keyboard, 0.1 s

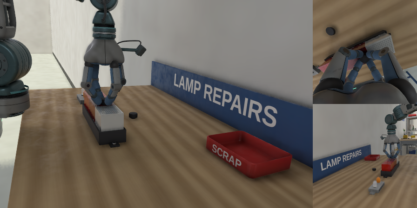R -134 183 702, 0 100 0, -73 0 -69, 20, tips 0 -19 156, 19 0 157, 0 19 157, -21 0 157. Base. Camera 1130, 1 27 96, 100 -5 0

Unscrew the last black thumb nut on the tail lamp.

> q9 x15
